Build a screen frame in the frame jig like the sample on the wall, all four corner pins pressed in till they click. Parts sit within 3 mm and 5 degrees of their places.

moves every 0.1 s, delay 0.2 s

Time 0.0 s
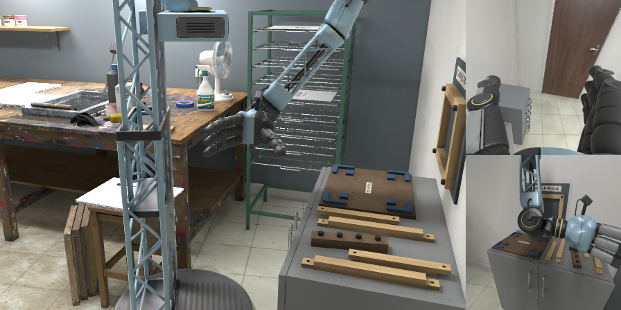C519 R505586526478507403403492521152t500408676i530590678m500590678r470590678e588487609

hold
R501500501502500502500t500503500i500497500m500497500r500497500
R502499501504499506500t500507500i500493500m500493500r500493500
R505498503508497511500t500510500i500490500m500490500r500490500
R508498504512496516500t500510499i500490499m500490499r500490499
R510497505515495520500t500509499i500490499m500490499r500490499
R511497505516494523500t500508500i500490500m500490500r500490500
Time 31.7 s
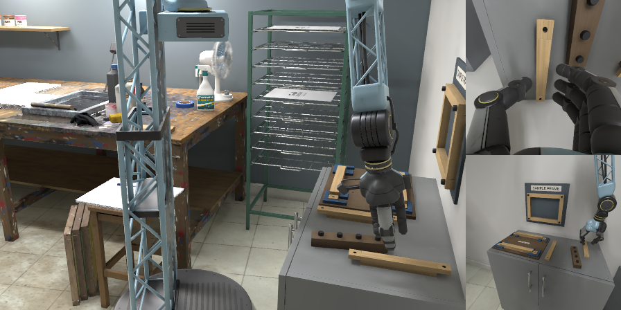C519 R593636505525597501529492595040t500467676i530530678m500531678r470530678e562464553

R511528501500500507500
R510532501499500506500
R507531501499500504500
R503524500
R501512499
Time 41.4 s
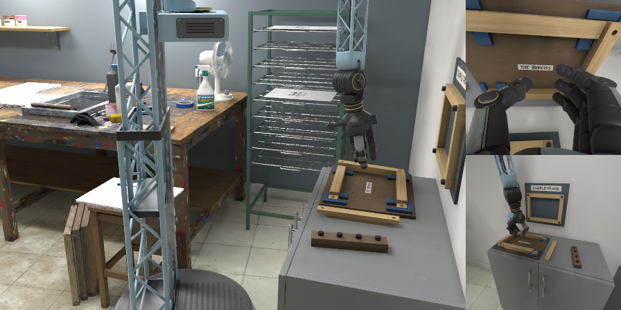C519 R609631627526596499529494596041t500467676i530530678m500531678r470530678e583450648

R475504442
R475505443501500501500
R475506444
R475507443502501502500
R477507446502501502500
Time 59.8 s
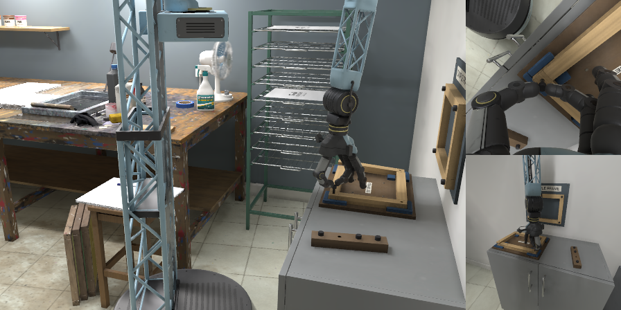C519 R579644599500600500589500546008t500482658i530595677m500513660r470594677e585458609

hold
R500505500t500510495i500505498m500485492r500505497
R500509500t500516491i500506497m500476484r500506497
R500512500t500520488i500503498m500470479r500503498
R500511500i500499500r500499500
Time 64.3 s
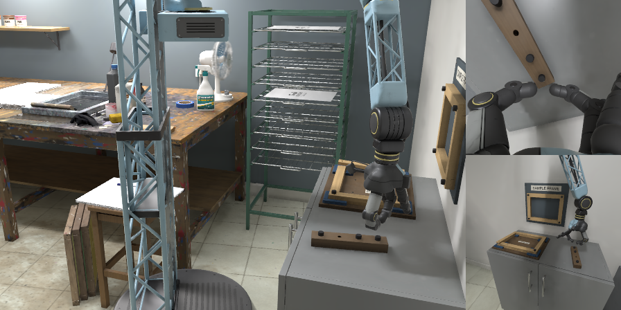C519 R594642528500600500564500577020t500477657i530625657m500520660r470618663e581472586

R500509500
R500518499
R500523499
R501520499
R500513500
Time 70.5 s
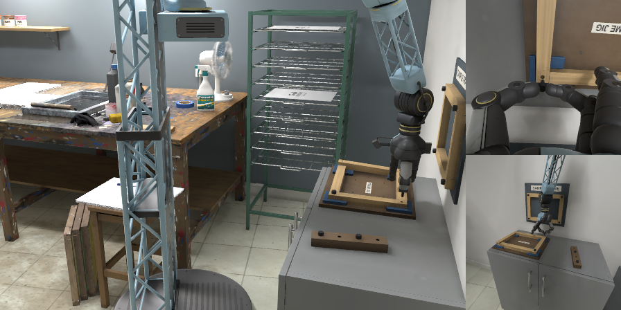C519 R629639583500600500531500595008t500482658i530598676m500513660r470602674e572469567

R500508500
R500508500499500501500
R500507500
R500504501500500500500
R500502500
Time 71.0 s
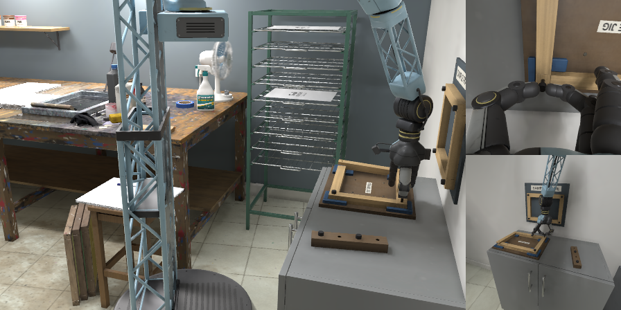C519 R628644582500600499531501595008t500482658i530598676m500513660r470602674e573474567

hold
hold
R500505500t500507497i500502498m500489495r500507495
R499509500t500513493i500504497m500480488r500509494
R499512500t500519488i500503498m500471479
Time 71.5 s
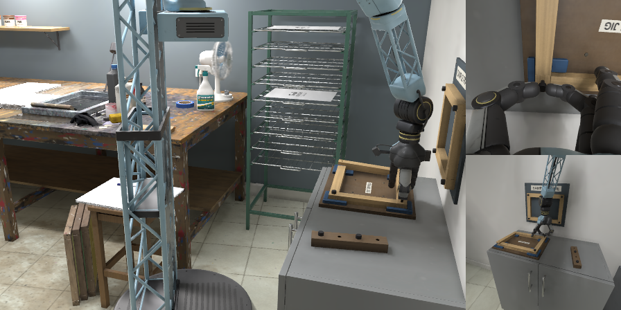C519 R629645583500600499531501595008t500482658i530598676m500514660r470602674e573474567

R500511500t500520487i500498500m500470478r500506496
R500511500i500496502
R499513500i500495502m500470479r500503498
R499511500r500503498
R499513500
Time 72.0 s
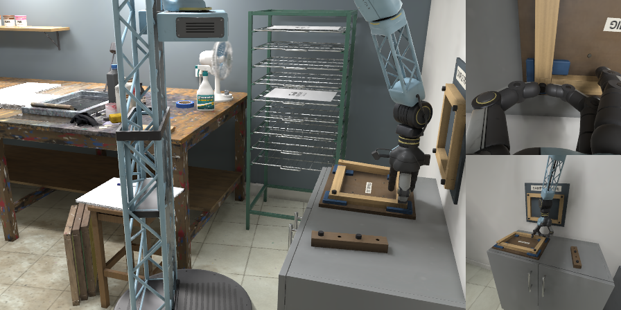C519 R629648583500600499531501595008t500482658i530599674m500513659r470606672e573478568

hold
hold
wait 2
R499508500t500511495m500483492r500501499
R499505500t500501500m500499500r500501500
R499503500t500499500r500501500
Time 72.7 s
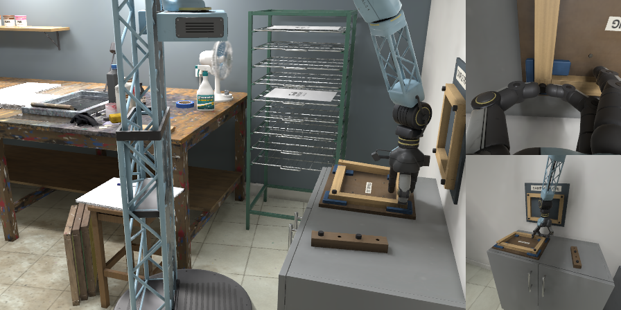C519 R629649583500600499531501595009t500482657i530595676m500514659r470605672e574478569

R499501500m500501500
R499498500t500498500
R499495500t500498500i500502499m500502501r500501499
R499486501t500494500i500504498m500506501r500503498
R499476503500500499500t500492500i500514492m500510501r500512492
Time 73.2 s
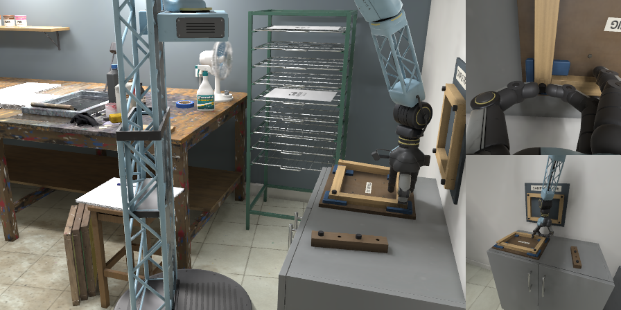C519 R629649583500600499531501595010t500481657i530595676m500514659r470605672e574478568

R498466512500500497500t500489501i500517490m500512500r500511492
R495464522500500495500t500488502i500521487m500512500r500515488
R495472526500500494500t500492501i500515490m500509500e506462524
R496486525500500494500i500511492r500509493e508475527
R496495522500500495500e511483533
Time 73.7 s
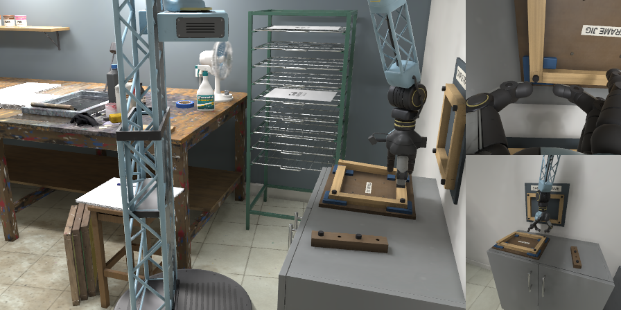C519 R628635589505600499531499595036t500469658i530616664m500528660r470612667e574463572

R496495521500500495500i500503497e514483544
R496494522499499495500i500501499r500505496e515482555
R495495522499499495500r500505496e515485564
R496497521500500496500i500501499r500505496e514490568
R497498519500500496500r500505495e511494568
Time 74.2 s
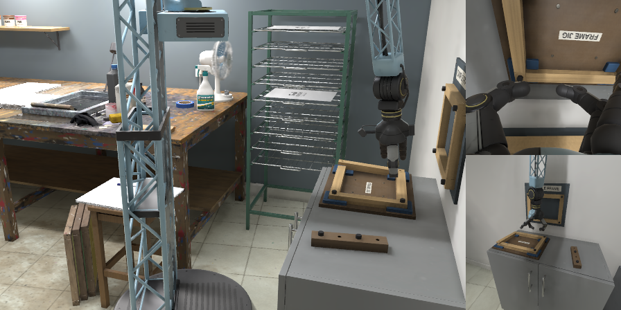C519 R626631600515599499530497595043t500466658i530624658m500532660r470619662e580452592

R498497519499500496500e508498565
R497497518499500496500e505501559
R497497519499500496500e502500553
R496498520499500496500e500502547
R495499531499500495500e498503554
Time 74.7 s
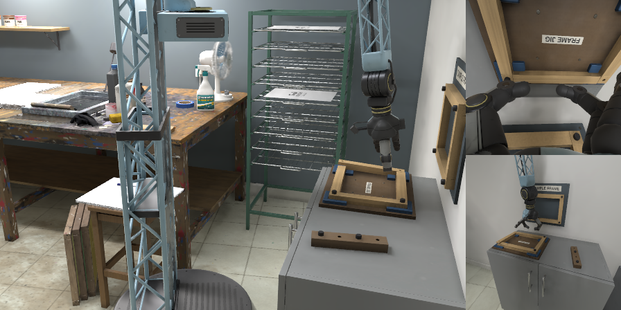C519 R624629609522598499530494595043t500466658i530624657m500532660r470624657e585449624

R494499544499500494500e495502561
R492501554498500494500e493503560
R491503557497500496500e490504559
R491506557497501499500
R491509559497501501500
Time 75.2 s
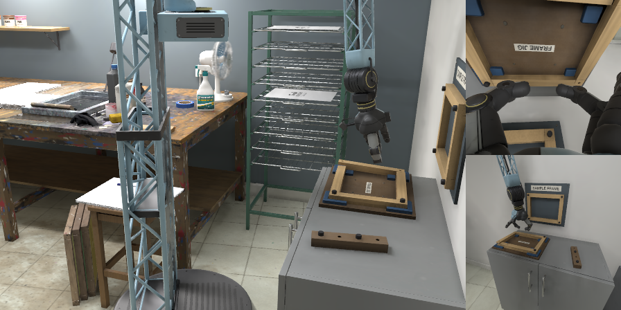C519 R621629629530595497529494595043t500466658i530624657m500532660r470625657e583450650

R492511559497501502500
R492513554497500502500
R494514542498500502500
R496515527498500501500
R498512514
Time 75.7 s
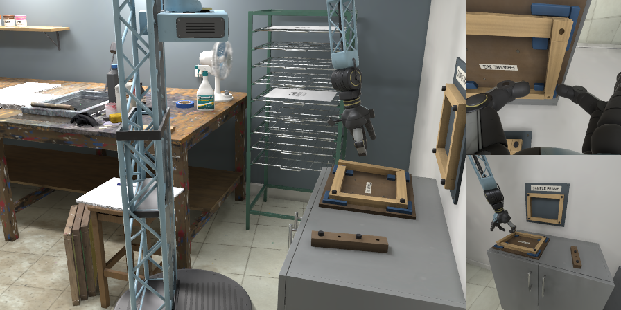C519 R617634657529596492530499595043t500466658i530624657m500532660r470625657e575454680

R499506505
hold
hold
hold
R501508500
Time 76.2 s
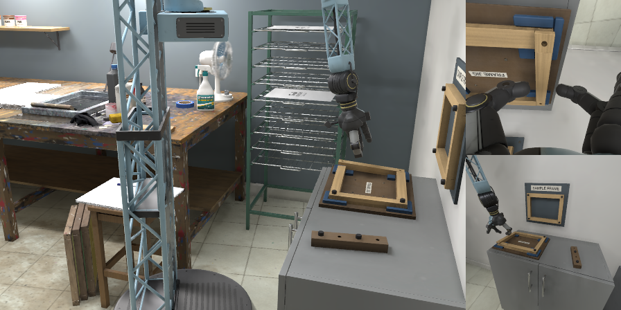C519 R616638663528596490531501595043t500466658i530625657m500532660r470625657e572459688

R502517499
R502524499
R502525499
R501523500
R500518500
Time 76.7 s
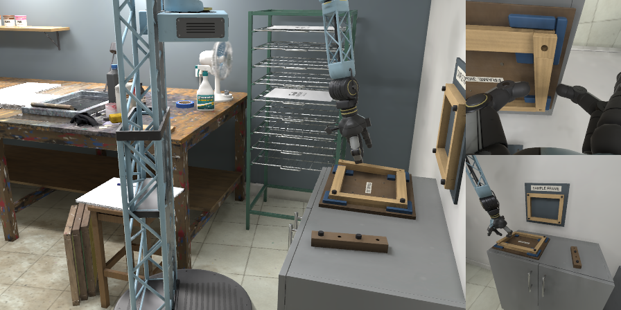C519 R617645663528596491530501595043t500466658i530625657m500532660r470625657e573465688

R500510500
hold
hold
hold
hold
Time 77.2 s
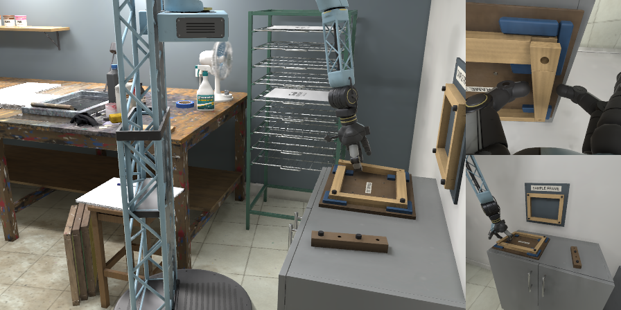C519 R617652662528596491530501595043t500466658i530625657m500532660r470625657e574473688

Rt500503500m500499501
Rt500506500m500495501
Rm500495500
Rt500505500m500495500
Rm500494500
Rt500503500m500495500
Rt500498500m500495500
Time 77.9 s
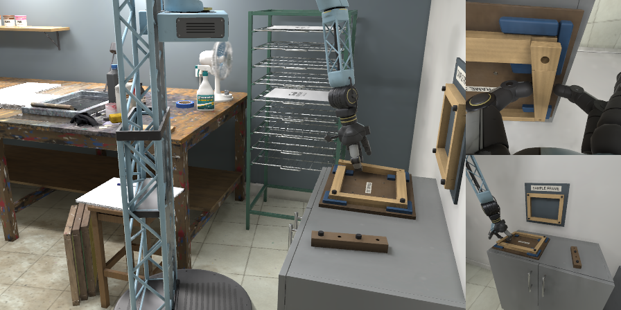C519 R617652662528596491530500595032t500471658i530625657m500527660r470625657e574473688

Rt500499499m500499499
Rt500501498i500498502m500496498r500498502
Rt500504498i500493506m500493497r500495505
Rt500506497m500491496r500493506
R501499500i500492506r500492506
R502499500t500507498i500492506m500491497r500492506
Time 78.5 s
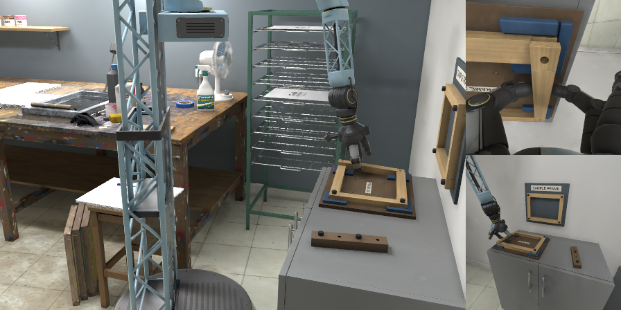C519 R617652662528596491530500595026t500472657i530621660m500521660r470622659e574473688

R503500499i500492506r500492506
Ri500492505r500492505
R501502499i500492505m500491496r500492505
R500503500i500492505r500492505
R500505500i500492505r500492505
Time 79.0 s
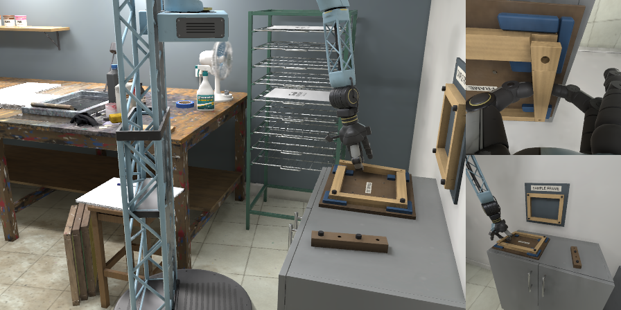C519 R618652662528596491530500595025t500473657i530609669m500521660r470609669e574473688

R500505501i500492505r500492505
R499505501
R499504501
hold
hold
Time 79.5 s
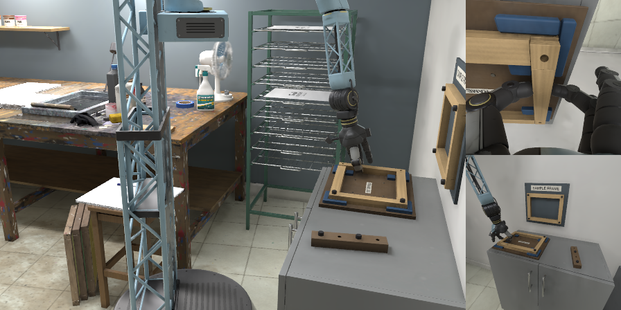C519 R618654662528596491530500595025t500473657i530599675m500521660r470600675e574475688

Ri500501499m500491496r500499500
hold
R499500501
R498500501i500498500r500498501
hold
R498500501i500497501r500497501
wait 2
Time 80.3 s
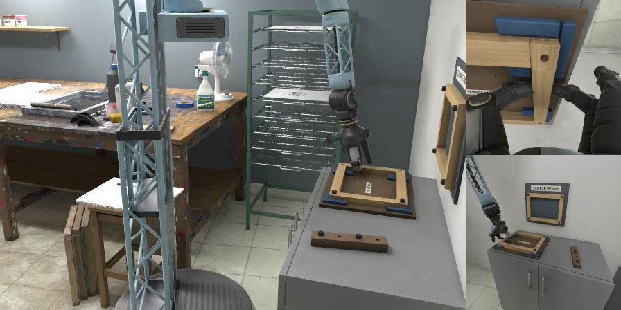C519 R617654662528596491530500595025t500473658i530597675m500521660r470596676e574475688

hold
Rt500503499m500495498
Rt500501500m500499500
Rt500499500m500501500
hold
Rt500499500m500501500
Rt500499500m500501500
Rt500495500i500502499m500506500r500502499
Rt500492501i500515492m500509500r500515492
Rt500492500i500517491r500517491
Rt500497500i500516490r500517490
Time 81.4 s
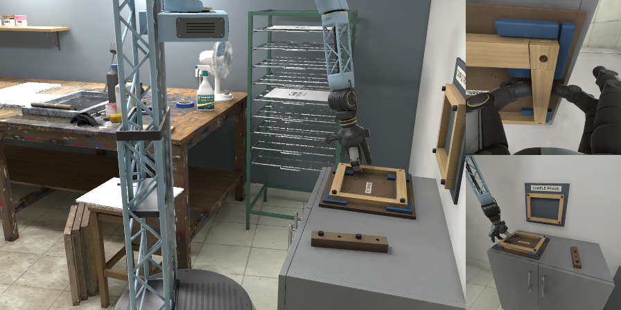C519 R617654663528596491530500595033t500469658i530596675m500525660r470595676e574475688

Rt500501499i500515489r500516489
Ri500513490r500514490
R500493499t500502500r500510492
R500481499i500505496
R499467497r500502498
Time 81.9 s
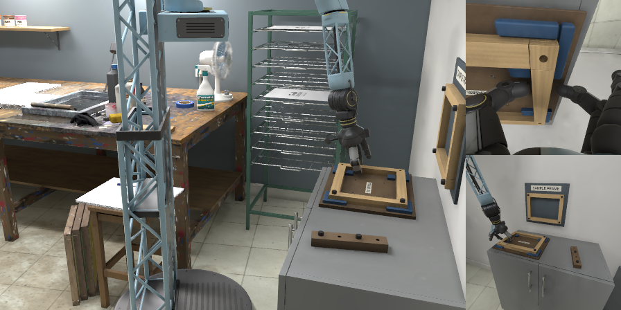C519 R617654663528596491530500595043t500465657i530621660m500531660r470622660e574475689

R498456494501501500500r500504496
R494458480501502500500i500501499
R490470460501503499500
R485485443501504499500
R483493437502505499500
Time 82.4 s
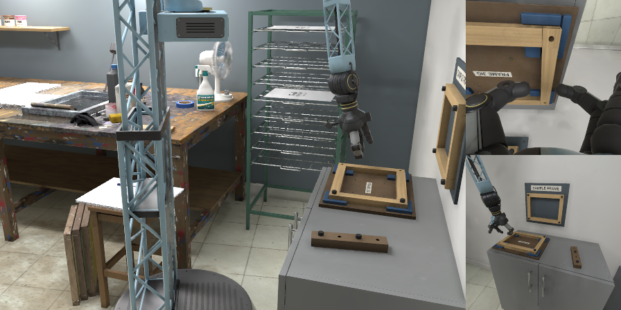C519 R616636657528595491532499595042t500466658i530624657m500532660r470622660e573459685

R482497436502505499500
R482498436502505499500
R483498436502505500500
R483498435502505500500
R483499435502505501500
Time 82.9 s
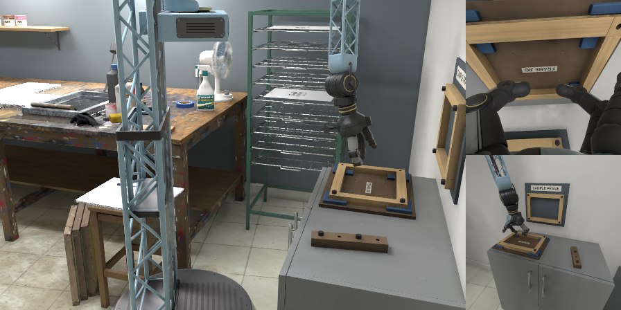C519 R607633626530595492540496592042t500466658i530625657m500532660r470622660e581455664

R482500435502505502500e508497428
R483501436502505503500e504496424
R484502437503505504500e499496424
R484502439503505505500e496500436
R484502438503505506500e496503451
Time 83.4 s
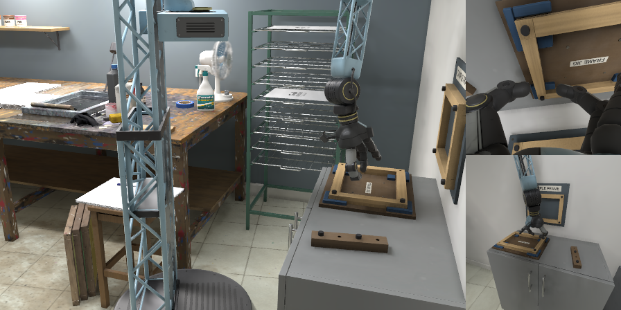C519 R598633593526596493548494588042t500466658i530625657m500532660r470622660e586453631

R485503439502505506500e495506457
R485504443502505507500e494507459
R486505447502505507500e494508463
R487504450502504507500e493506465
R488504454502504506500e491507463
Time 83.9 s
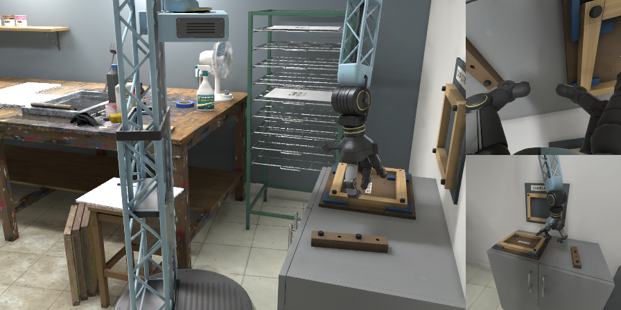C519 R591635566517598495555495584042t500466658i530625657m500532660r470622660e584455604

R488504454502504506500e495513475
R487506450502504507500e499522484
R487509452502504507500e502529491
R490512464502503505500e501528491
R494513478501502503500e501522495
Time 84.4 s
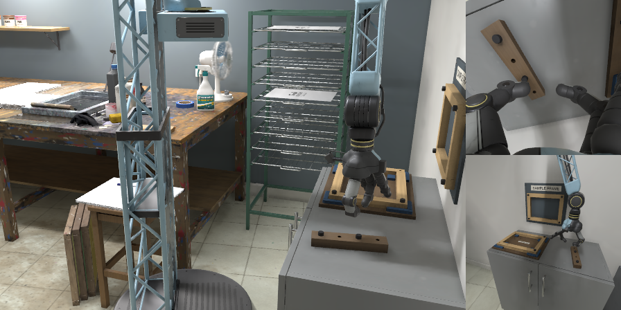C519 R584638538504600499562499579042t500466658i530625657m500532660r470622660e581461589

R498508491
hold
R500500501
hold
R500502500t500503500m500498500r500503497
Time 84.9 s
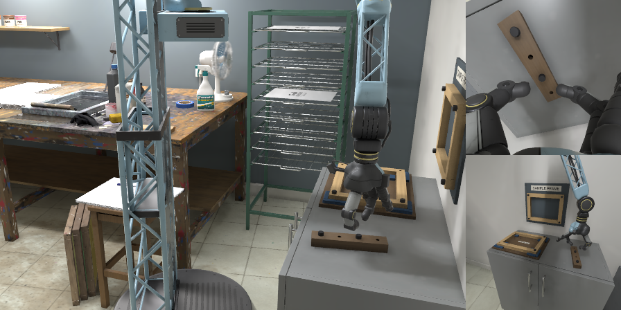C519 R582642530500600500564500577042t500466658i530625657m500532660r470622660e581470587

R500510501t500506500m500494500
R500519501t500510500m500491500
R500522500t500504500m500495500
R501519499500500500500t500503500m500495500
R500511500t500501500m500496500
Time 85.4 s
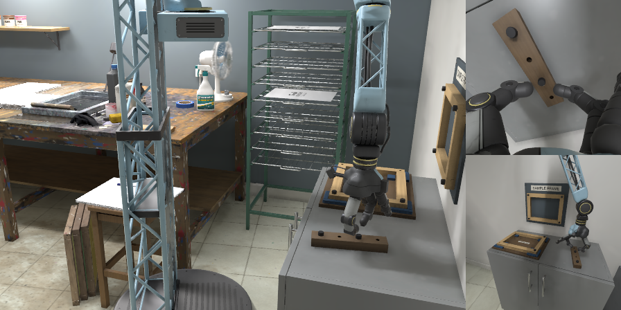C519 R582646530500600500564500577033t500471658i530625657m500527660r470621660e581474586

R500504500t500502500
Rt500503500
Rt500500499
Rt500501500m500498500
Rt500504500m500495500
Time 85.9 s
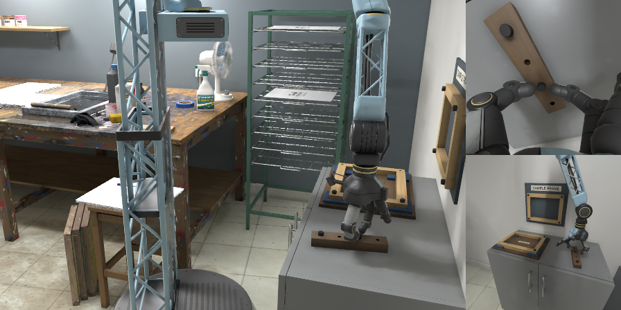C519 R582651530500600500564500577022t500475658i530625657m500521660r470621661e581479585

hold
Rt500505500m500495500
Rt500504500m500495500
Rt500504500m500495500
Rt500504500m500495500
Rt500504500m500495500
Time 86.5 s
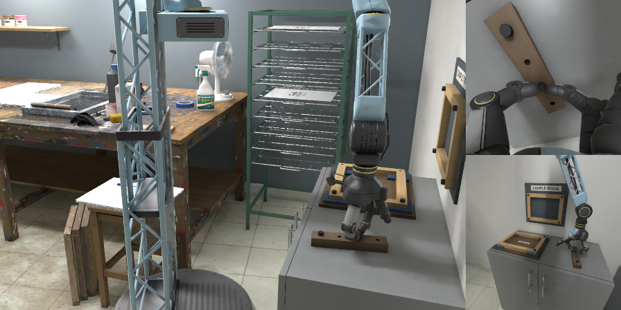C519 R582651530500600500564500577013t500479658i530625657m500515660r470621661e581479585

Rt500501499i500499501m500498499
Rt500502497i500495504m500495496r500501499
Rt500504496i500493506m500492494r500496503
Rt500504497i500492506m500492495r500493505
R500499500t500506497i500492506m500492496r500493505
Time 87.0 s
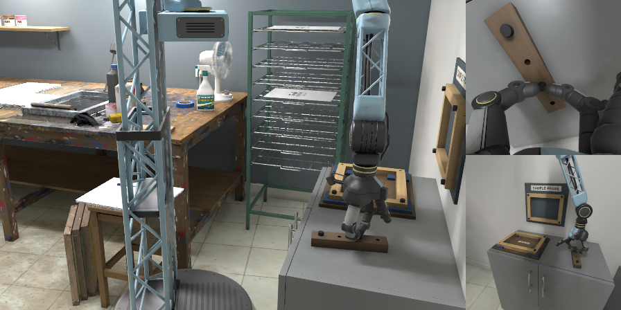C519 R582651530500600500564500577008t500481659i530623658m500512661r470620661e581479585

R500495500i500492506r500496503
R500489500i500492505r500499501
R500480500i500492505
R500472503i500492505
R502465512500501499500i500492505
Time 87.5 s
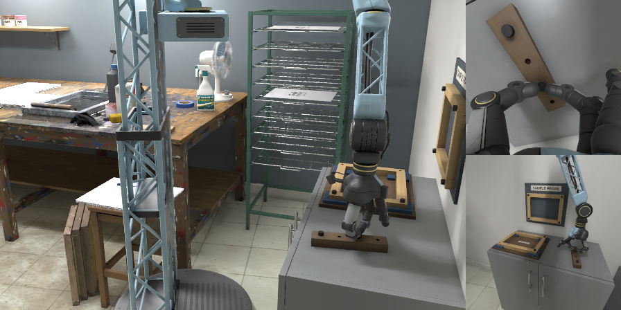C519 R582649530500600500564500577008t500481658i530611667m500512660r470608671e581477586

R503465525500502497500i500492505r500499500e497456509
R505475540499503495500i500491504
R505487550499504494500e493466500
R506494552500504494500i500495502r500495503
R506495547500504494500r500493504
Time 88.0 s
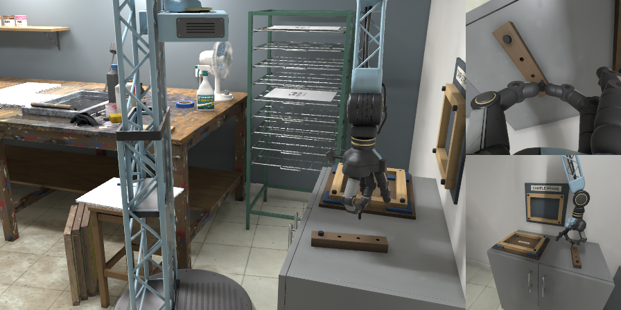C519 R583634539505600499565498576008t500481658i530599674m500512660r470607671e580459589

R506496545500504494500
R506496550500504494500
R507496556499505494500
R508496561499505494500r500498501e510501568
R509496565499505494500e506500568
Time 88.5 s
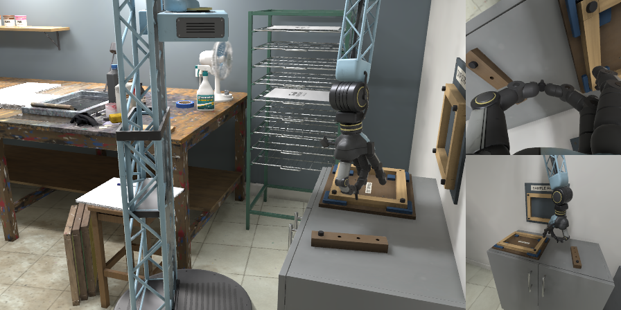C519 R587631564515599498570491571008t500481658i530595676m500512660r470601674e583452603

R509497565500505496500e501498562
R509499564500505498500
R509500564501505500500
R509500565501505501500
R509502565502506502500
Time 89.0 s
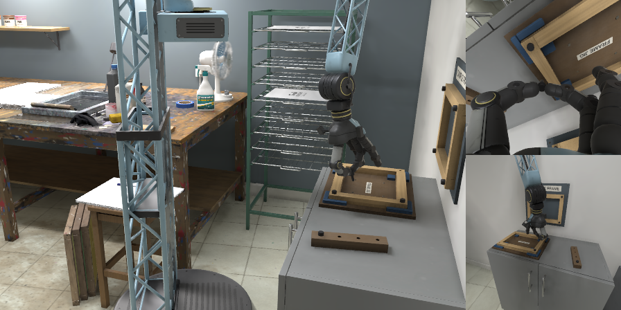C519 R591630596522597495576486564008t500481658i530594676m500512660r470599675e585452636

R510503564502506504500
R511504564502505506500
R510504563502505507500
R510505563503505508500
R511505563504505508500
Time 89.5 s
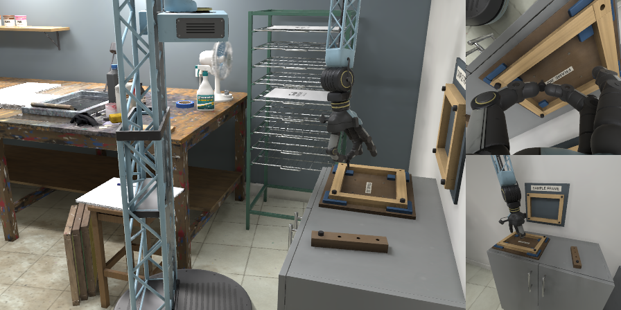C519 R596631629517598495582489556008t500481658i530594676m500512660r470599675e581448656

R511506560504505507500
R510508556503505507500
R507511544502503506500
R504513528502502504500
R502510512
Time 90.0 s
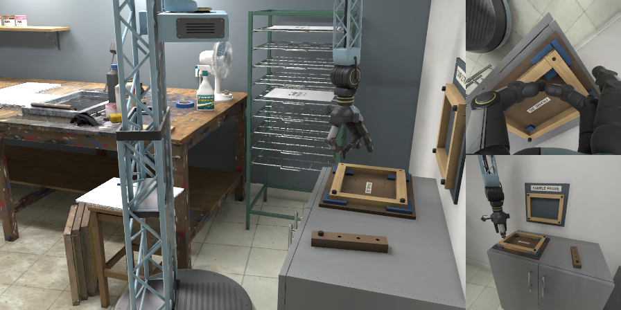C519 R600634660504600498588498547008t500481658i530594676m500512660r470599675e581449659

hold
R500501500
hold
hold
R501503500501500501500
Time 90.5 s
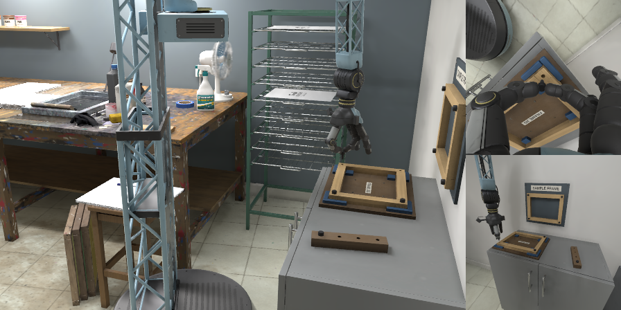C519 R601638668500600500589500546008t500481658i530594676m500512660r470599675e582453659

R502506501
R502509501501500502500
R501509501501500501500
R500509500
R499508499
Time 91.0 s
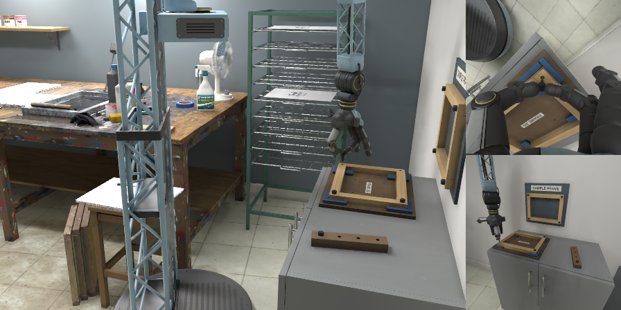C519 R602640668498600501589501546008t500481658i530594676m500512660r470599675e583456657

R500508500
R500508500
R500506500
R500503500
hold
